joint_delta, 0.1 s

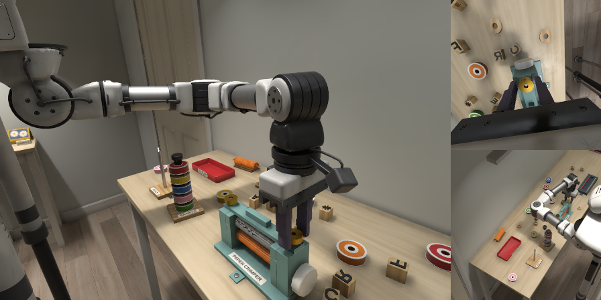R joints 7 85 87 100 95 94 -18, 523 -432 121, 0 0 -100, -100 -2 0, 37. Torso joints 675. Base. Camera 252 -650 389, 53 79 -32, 81 -58 -8

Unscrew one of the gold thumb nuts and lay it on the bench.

R497509508502493487790500 B500500500
